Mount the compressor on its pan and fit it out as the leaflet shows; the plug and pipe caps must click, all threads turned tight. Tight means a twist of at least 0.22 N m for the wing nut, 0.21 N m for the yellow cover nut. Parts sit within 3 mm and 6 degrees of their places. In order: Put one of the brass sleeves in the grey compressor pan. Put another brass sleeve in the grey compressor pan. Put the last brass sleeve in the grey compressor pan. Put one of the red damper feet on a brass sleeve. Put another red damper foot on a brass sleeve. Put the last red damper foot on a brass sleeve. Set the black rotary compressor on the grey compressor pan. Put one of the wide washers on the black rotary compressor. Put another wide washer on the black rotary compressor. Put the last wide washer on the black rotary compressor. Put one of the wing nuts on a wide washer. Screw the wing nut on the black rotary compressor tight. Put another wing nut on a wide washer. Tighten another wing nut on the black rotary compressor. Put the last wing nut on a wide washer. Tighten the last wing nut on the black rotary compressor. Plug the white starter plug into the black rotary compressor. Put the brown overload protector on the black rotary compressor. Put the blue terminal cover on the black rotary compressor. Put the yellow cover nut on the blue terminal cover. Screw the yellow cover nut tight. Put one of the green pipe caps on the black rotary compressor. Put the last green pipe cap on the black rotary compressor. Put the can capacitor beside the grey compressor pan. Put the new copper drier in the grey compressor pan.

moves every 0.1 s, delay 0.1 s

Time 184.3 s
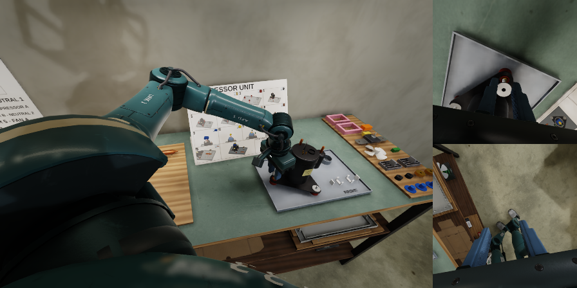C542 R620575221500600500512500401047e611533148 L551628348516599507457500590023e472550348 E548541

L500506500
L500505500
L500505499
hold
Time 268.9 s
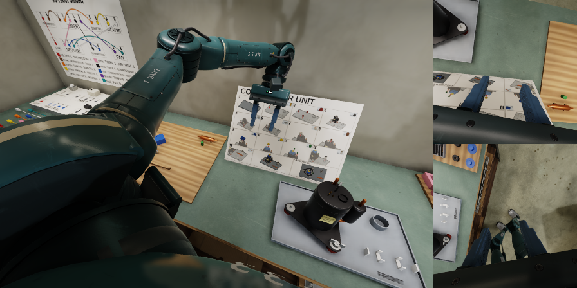C542 R620575221500600500512500401047e611533148 L534591368488594467407501536052e476531347 E548541

L476504504500480500500
L476504503500481500500
L476504504500481500500e468499499
L476503504500481500500
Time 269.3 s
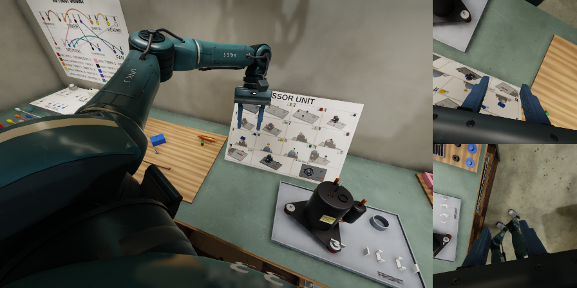C542 R620575221500600500512500401047e611533148 L524593369498594466400501508052e462531347 E548541

L477503504500480500500
L476504504500480500500
L475504504500481500500
L475505505500481500500
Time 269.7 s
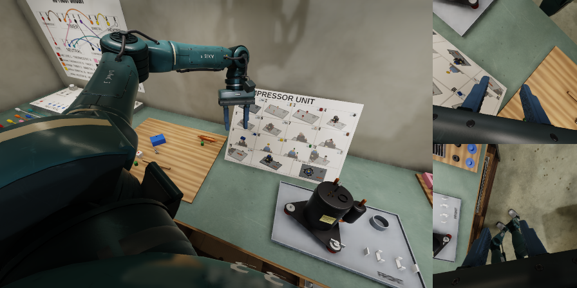C542 R620575221500600500512500401047e611533148 L515595370507594466402501482052e452532346 E548541

L476505505500480500500
L476505505500480500500
L476506505500481500500
L476506505500481500500
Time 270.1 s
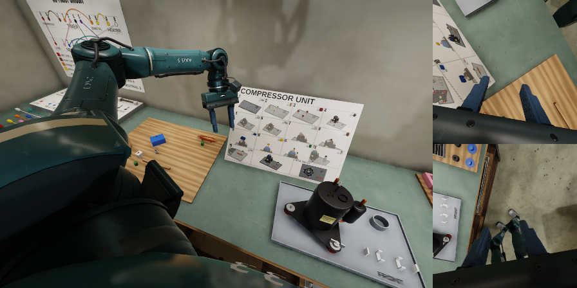C542 R620575221500600500512500401047e611533148 L504597373517594470412501452052e436536341 E548541

L476506505500481500500
L476507505500480500500
L476507505500480500500
L476507505500481500500
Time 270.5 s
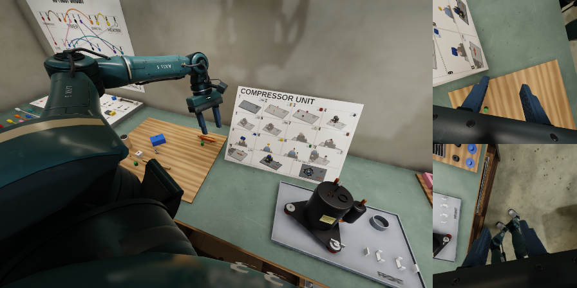C542 R620575221500600500512500401047e611533148 L493600374525594476430501429052e425541336 E548541

L476508505500481500500
L476509505500480500500
L476509506500480500500
L476509506500481500500
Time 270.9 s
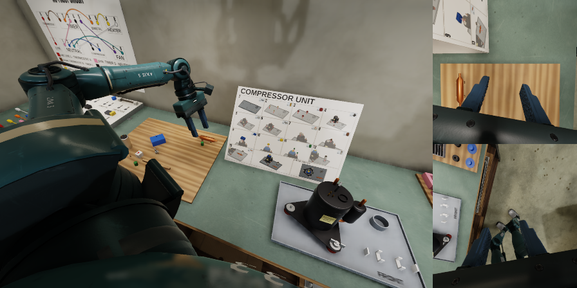C542 R620575221500600500512500401047e611533148 L483603376531594484453501412052e416545329 E548541

L476509505500481500500e484512484
L476509505500481500500e484513483
L476510506500480500500e486512484
L476511506500480500500
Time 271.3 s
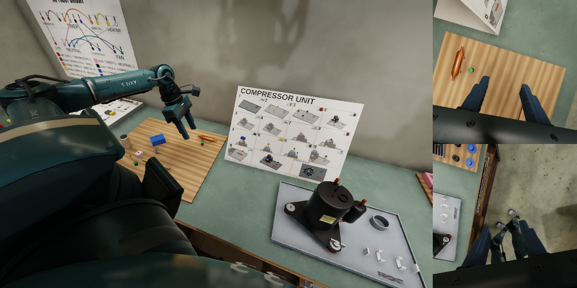C542 R620575221500600500512500401047e611533148 L473607378534594493479500402052e409550322 E548541

L476511505500481500500
L475511505500481500500
L475511506500480500500
L474512506500480500500
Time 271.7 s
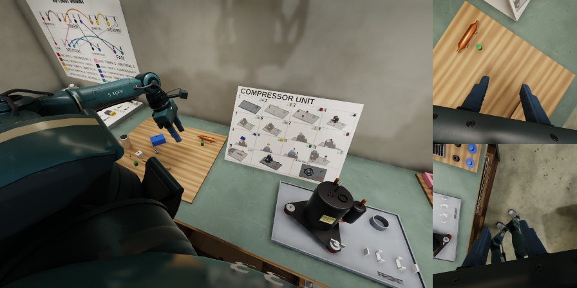C542 R620575221500600500512500401047e611533148 L464611380535594501504500400052e405552317 E548541

L474511506500481500500e491508485
L474511506500481500500e492507486
L475511506500480500500e493506487
L474512506500480500500e494505488
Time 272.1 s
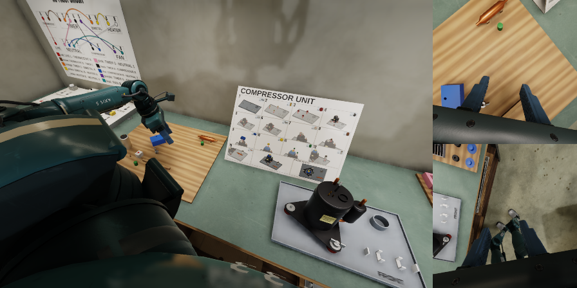C542 R620575221500600500512500401047e611533148 L452617383533594512536500407052e401555309 E548541

L474512506500481500500e494504488
L474512505500481500500e495504489
L475511505500481500500
L480511504500484500500
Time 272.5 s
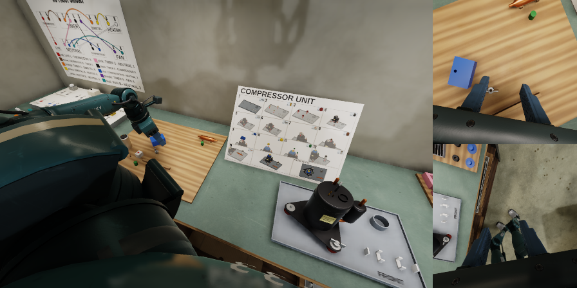C542 R620575221500600500512500401047e611533148 L442621385529594520558499418052e399557306 E548541

L486511503500489500500
L492514502500494501500
L496516501
L499511500
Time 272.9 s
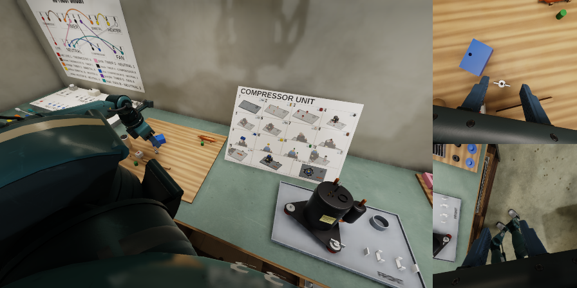C542 R620575221500600500512500401047e611533148 L436627386525594524571499430052e399557305 E548541

L500504500
hold
hold
L500506500
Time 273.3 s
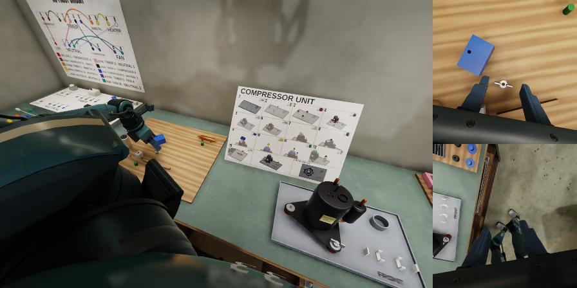C542 R620575221500600500512500401047e611533148 L435629386524594524571500430052e399557305 E548541

L500513500500501500500e502505502
L499516500
L499515499
L500513499
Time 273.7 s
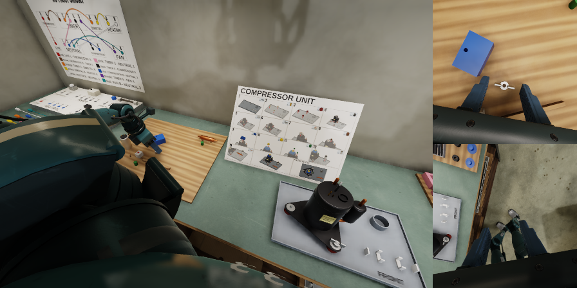C542 R620575221500600500512500401047e611533148 L435635386525594524570500429052e400558306 E548541

L500510500
hold
hold
hold
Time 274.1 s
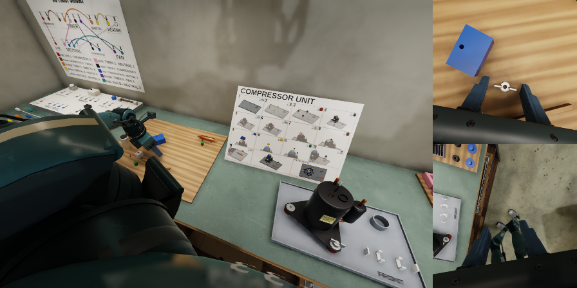C542 R620575221500600500512500401047e611533148 L435638386525594524571500429052e400558307 E548541

L500500500500501500460
L500500500500501500460
L500500500500500500460
L500500500500500500462
hold
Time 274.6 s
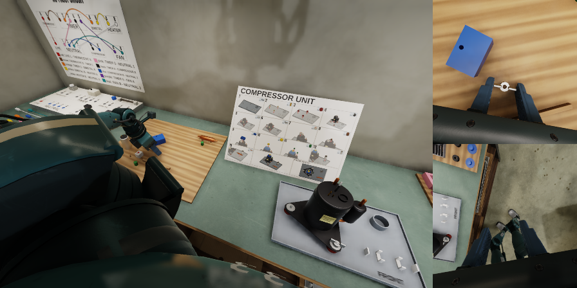C542 R620575221500600500512500401047e611533148 L435638386525594524570500429035e400558307 E548541

hold
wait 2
L500491500
L502481499
L507472496e495498491
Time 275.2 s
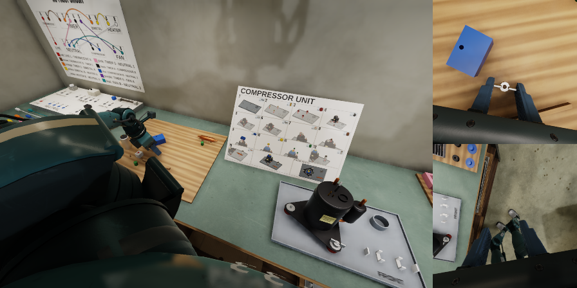C542 R620575221500600500512500401047e611533148 L435635386525594524570500429035e399558306 E548541

L515469492
L524476487500506500500
L532486482500512500500
L541491478500515500500e501499502
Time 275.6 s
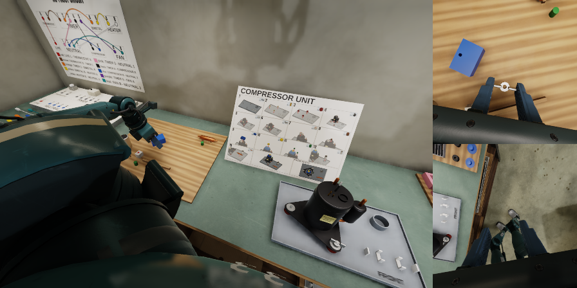C542 R620575221500600500512500401047e611533148 L441625383525594523568500426035e398557303 E548541

L548492474500516500500e503499506
L551492473500516499500e505498510
L550493472499515500500e506496513
L550492473499515500500
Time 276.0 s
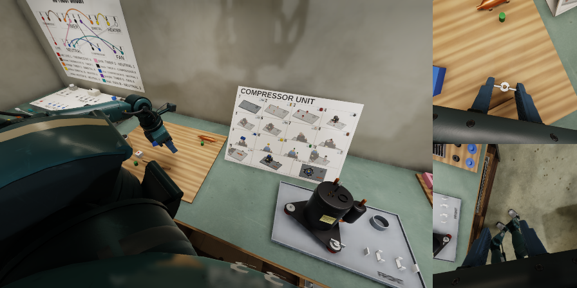C542 R620575221500600500512500401047e611533148 L463621372530594517547500412035e400555307 E548541

L551492473500515500500
L551494472500516499500
L550494472499516499500
L550495472499515500500
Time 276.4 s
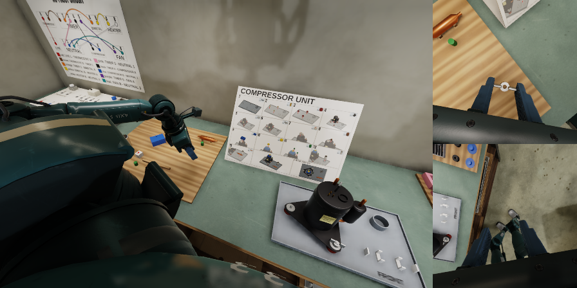C542 R620575221500600500512500401047e611533148 L482618362533594511529501404035e404552314 E548541

L551496472500515500500
L551498472500516500500
L550499472499516500500
L550499472500515499500
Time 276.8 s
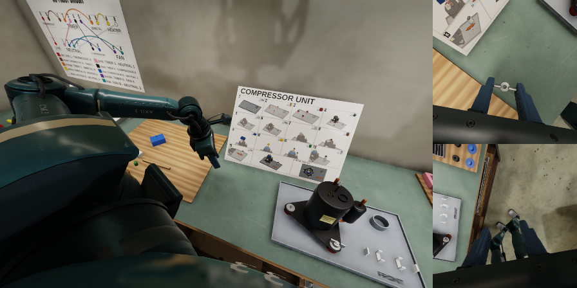C542 R620575221500600500512500401047e611533148 L506617349534594501504500400035e420544332 E548541

L550499472500515499500
L549501472500515500500e553487527
L549502473500515500500e557486523
L550502473500515499500
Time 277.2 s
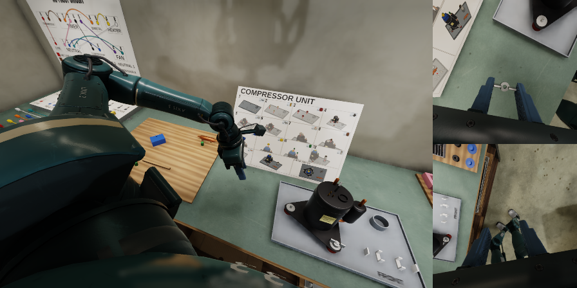C542 R620575221500600500512500401047e611533148 L525617339533594495485500401035e436540342 E548541

L550502473500515499500
L549502472500515500500
L547503473500515500500
L540504478500513500500e547500500
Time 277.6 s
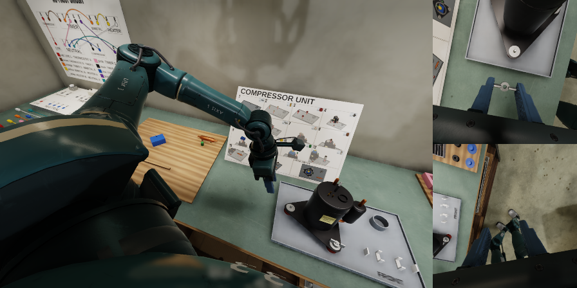C542 R620575221500600500512500401047e611533148 L546618328531594488463500407035e461538348 E548541

L530506483500510499500e535501498
L517510491500506499500
L507514496
L501511500
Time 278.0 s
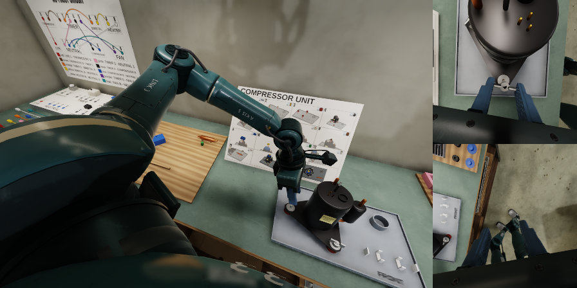C542 R620575221500600500512500401047e611533148 L559621321529594483450500414035e478539348 E548541

L500505500
hold
hold
L500504500
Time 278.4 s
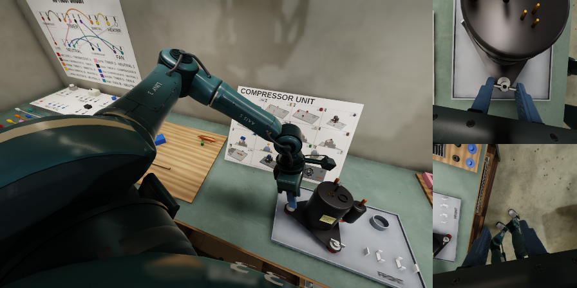C542 R620575221500600500512500401047e611533148 L560623321530594483450500414035e478540348 E548541

L499509499
L499511499
L500510500
L500508500
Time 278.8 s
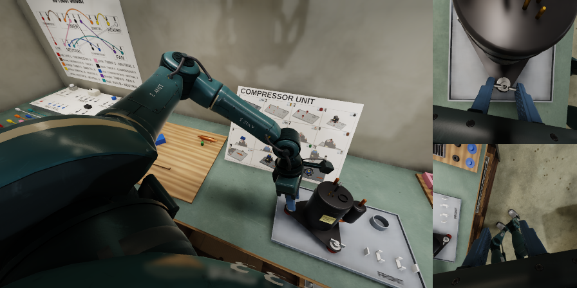C542 R620575221500600500512500401047e611533148 L559627321530594483450500414035e479542347 E548541

L500505500
L500504500
L500504500
L500503500
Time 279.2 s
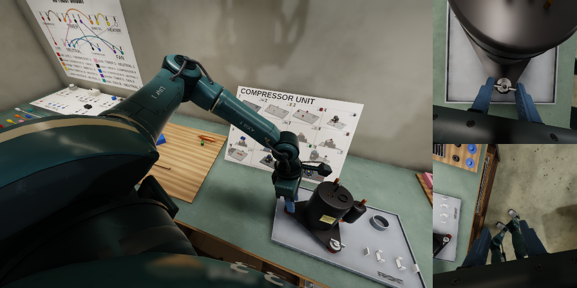C542 R620575221500600500512500401047e611533148 L559629321530594483450500414035e480543347 E548541

hold
hold
L500501500
L500502500500501500500
L500502500499507500500
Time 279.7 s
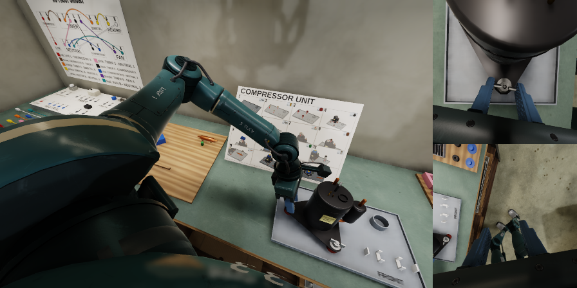C542 R620575221500600500512500401047e611533148 L559630321530594483449501414035e480544347 E548541

L500501499499515500500
L500501499500519500500
L500501499500518500510
L500501500500511500509
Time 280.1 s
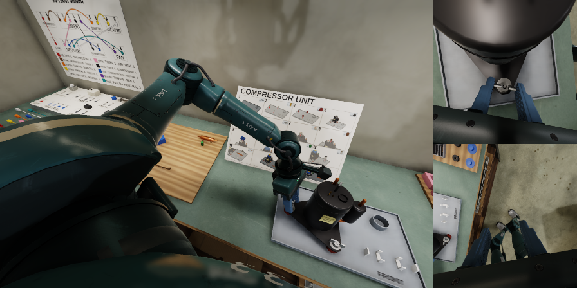C542 R620575221500600500512500401047e611533148 L559630321525594477431500428040e480545347 E548541

L500500500500504500500
hold
L501500500500499500500
L504500499500492500500
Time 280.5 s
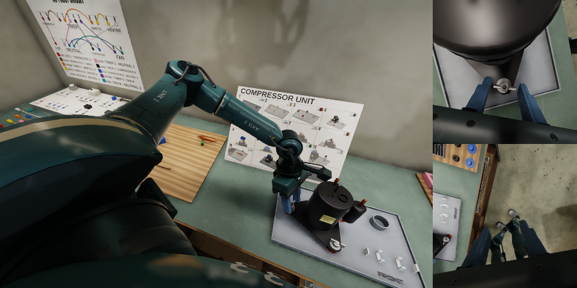C542 R620575221500600500512500401047e611533148 L559630321524594476428500430044e481546347 E548541

L506499498500485500500e505495499
L507499502500482500500e502492500
L505500508500481500500e501494500
L500500509500481500500e496496501
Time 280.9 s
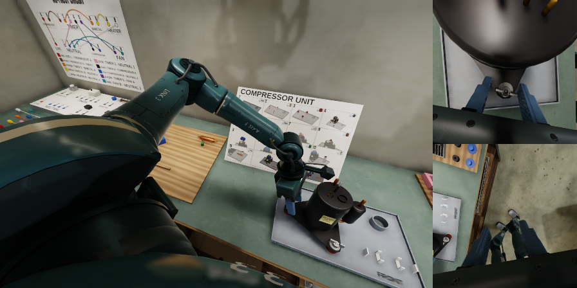C542 R620575221500600500512500401047e611533148 L561631321528594481444500417045e482544347 E548541

L495499511500481499500e489494502
L489499512500480499500
L486499512501480499500
L487500511501481500500
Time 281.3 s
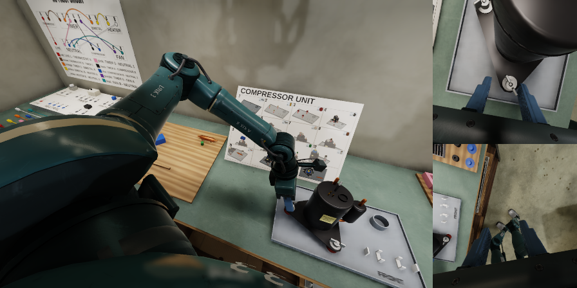C542 R620575221500600500512500401047e611533148 L557630325534594490473500404044e477541348 E548541

L490501512500481500500
L494501514500481500500
L497501514500481501500
L502500513500480501500e502500500
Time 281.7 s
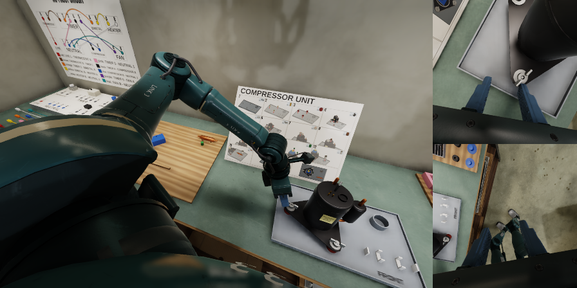C542 R620575221500600500512500401047e611533148 L554630330534594500500500400044e473542348 E548541

L507500508500482500500e510500499
L513500504501489500500
L517500502
L518500499
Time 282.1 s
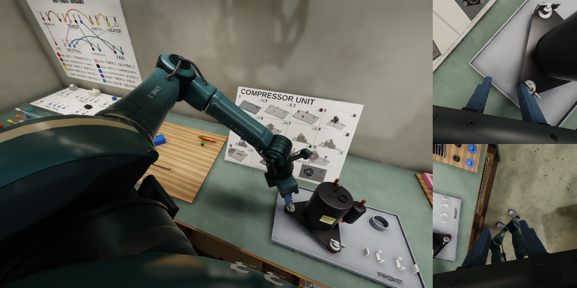C542 R620575221500600500512500401047e611533148 L558631332534594506517500401044e478543348 E548541

L515500493
L509500487
L505500484
L499500483499500499500
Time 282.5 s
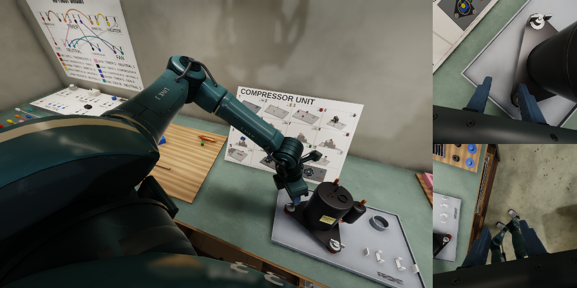C542 R620575221500600500512500401047e611533147 L563631329533594507517501401042e483543347 E548541

L494500482
L486501487
L482501493e489498503
L480502498e486498503
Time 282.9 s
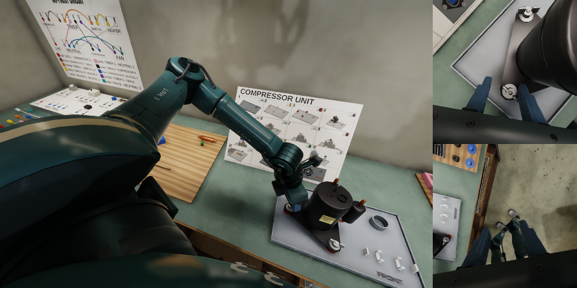C542 R620576221500600500512500401047e611533148 L559631324534594506517500401044e481544347 E548541

L483501502e485498502
L487500508
L493500514
L498500517
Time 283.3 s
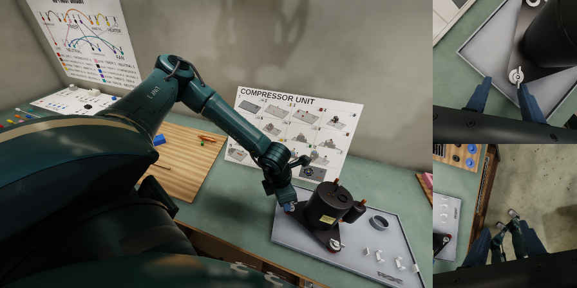C542 R620575221500600500512500401047e611533148 L553631326534594505517499401044e474543348 E548541

L502500518
L509500515
L515500509
L518500503
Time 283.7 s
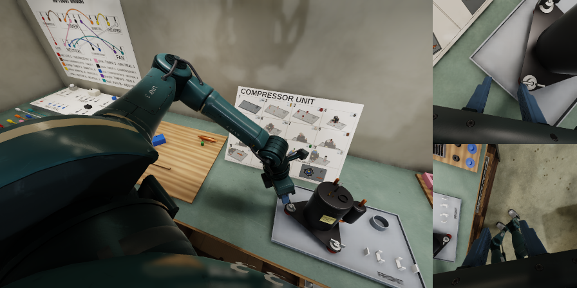C542 R620575221500600500512500401047e611533148 L556631332534594505517499401044e475543348 E548541

L519500501
L516500496
L511500491
L506500491
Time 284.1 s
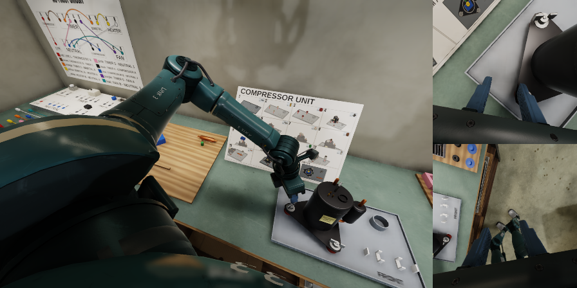C542 R620575221500600500512500401047e611533148 L561631331534594506517500401043e480543347 E548541

hold
hold
hold
L502500491e506498500
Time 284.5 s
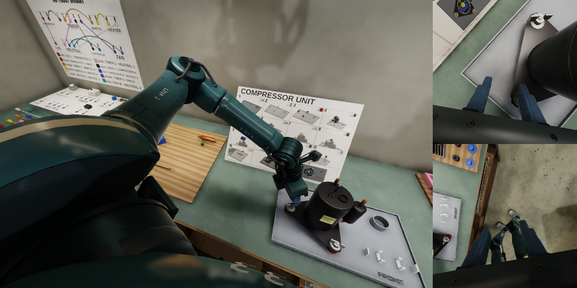C542 R620575221500600500512500401047e611533148 L562631330534594506517500401043e482544347 E548541

L501500484
L496500482
L490500484
L484501491
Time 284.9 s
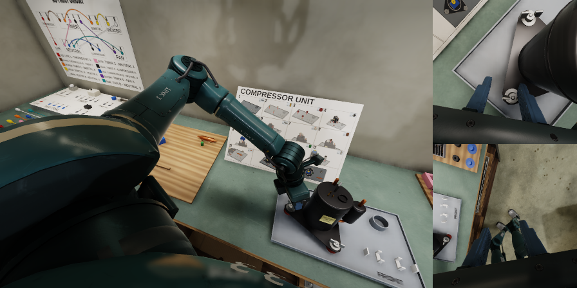C542 R620576221500600500512500401047e611533148 L561631325535594506517500401043e482543347 E548541

L480502495
L480502501
L484501506
L490500512
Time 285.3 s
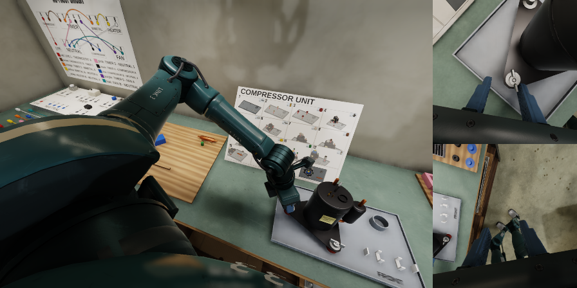C542 R620575221500600500512500401047e611533148 L554631325534594506517500401044e476544348 E548541

L495500516
L502500517
L508500516e504495499
L514500511
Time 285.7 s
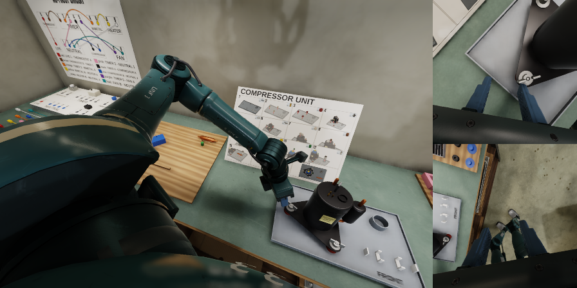C542 R620575221500600500512500401047e611533148 L554631330534594505517499401044e474542348 E548541

L517500506
L518499501
L518499498
L514500492
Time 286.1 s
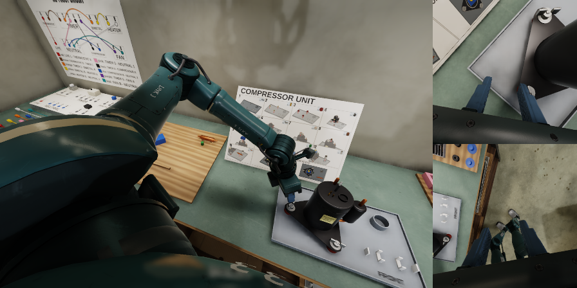C542 R620575221500600500512500401047e611533148 L560631332534594505517500401044e478542348 E548541

L508500486
L503500483
L499500482
L492500483
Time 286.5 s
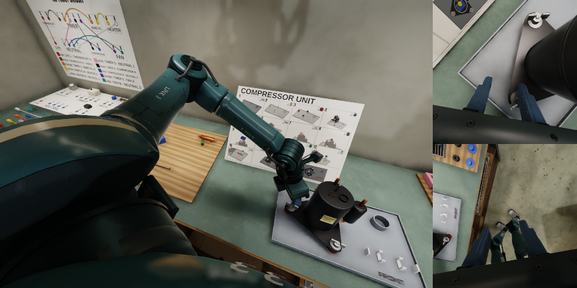C542 R620575221500600500512500401047e611533147 L563631326534594506517500401043e483543347 E548541

L485501489
L481502494e488498502
L480502498
L484501504
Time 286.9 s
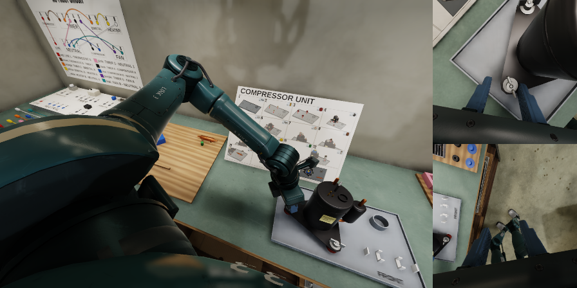C542 R620575221500600500512500401047e611534148 L557631324534594506517500401044e480543347 E548541

L489500510
L493500516
L498500518
L504500517
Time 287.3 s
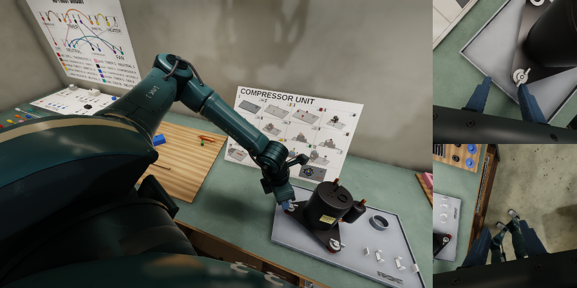C542 R620575221500600500512500401047e611533148 L553631328534594505517499401044e474543348 E548541

L511500513
L517500507
L518500503
L518499499
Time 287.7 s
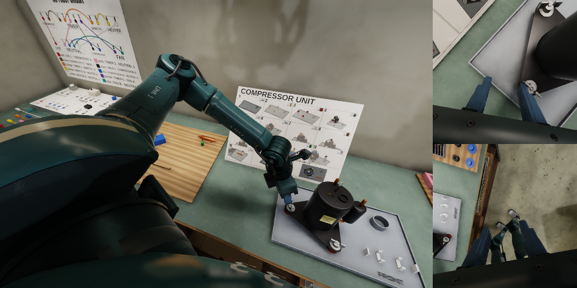C542 R620575221500600500512500401047e611533148 L558631332534594505517500401044e478543348 E548541

L516500494e517498497
L511500489
L506500485
L501500484
